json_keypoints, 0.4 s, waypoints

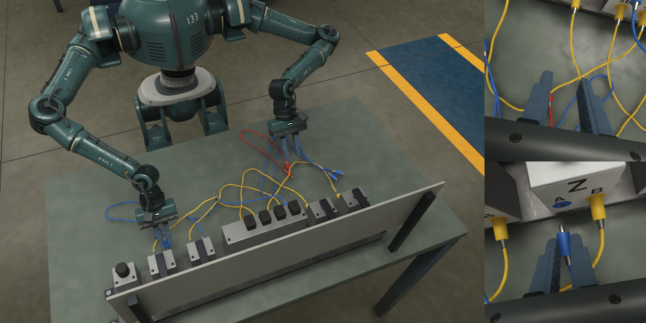R 604 -192 58, 50 1 -87, 2 -100 0, 12. L 487 254 145, 51 2 -86, 2 -100 -2, 28. Base. Camera 1151 -148 1056, -59 21 -78, 34 94 0
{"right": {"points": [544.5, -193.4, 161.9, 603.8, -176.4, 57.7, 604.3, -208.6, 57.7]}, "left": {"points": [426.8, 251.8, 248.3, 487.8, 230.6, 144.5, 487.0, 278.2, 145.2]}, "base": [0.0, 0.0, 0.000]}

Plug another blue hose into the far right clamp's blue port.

{"right": {"points": [551.3, -196.5, 160.4, 610.0, -184.9, 55.9, 610.3, -205.1, 55.8]}, "left": {"points": [426.7, 251.9, 248.4, 487.7, 230.6, 144.5, 487.0, 278.2, 145.2]}, "base": [-0.1, 0.0, 0.000]}
